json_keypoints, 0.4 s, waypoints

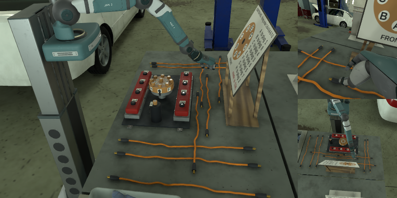R 703 315 927, 7 49 -87, 98 -19 -3, 16, tips 15 25 125, 15 68 125, 6 44 74. Base. Camera 550 -1118 1660, -12 83 -55, 99 10 -7
{"arm": {"points": [694.9, 256.4, 1030.8, 685.6, 318.8, 927.2, 720.7, 312.0, 926.1], "thumb": [15.2, 25.2, 124.8], "index": [15.4, 68.2, 125.0], "middle": [6.1, 43.8, 73.9]}, "base": [0.0, 0.0, 0.000]}

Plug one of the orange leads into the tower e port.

{"arm": {"points": [715.9, 273.8, 998.5, 714.7, 342.0, 898.2, 750.1, 335.1, 899.5], "thumb": [15.3, 24.6, 125.1], "index": [15.2, 68.4, 125.0]}}
